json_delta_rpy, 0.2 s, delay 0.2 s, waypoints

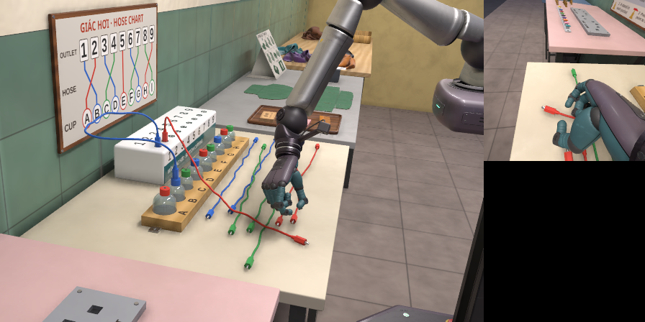R 457 339 53, -41 20 -89, 44 90 -1, 14, tips 17 26 106, 17 68 107, 6 43 74, -10 40 66, -21 39 60. Base. Camera 368 1385 566, 19 -92 -35, -97 -23 6

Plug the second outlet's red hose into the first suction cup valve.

{"arm": {"position": {"x": -9.9, "y": 19.4, "z": -19.2}, "rotation": {"roll": 0.0, "pitch": 0.0, "yaw": -0.3}, "thumb": {"thumb_x": 0.1, "thumb_y": -0.1, "thumb_z": 0.0}, "index": {"index_x": -0.4, "index_y": 0.5, "index_z": 0.0}, "middle": {"middle_x": 0.0, "middle_y": 0.8, "middle_z": -1.1}, "ring": {"ring_x": -0.1, "ring_y": -0.2, "ring_z": 1.2}, "little": {"little_x": 0.2, "little_y": 0.0, "little_z": 0.1}}, "base": {"forward": 0.2, "left": -0.4, "turn_left": 0.0}}
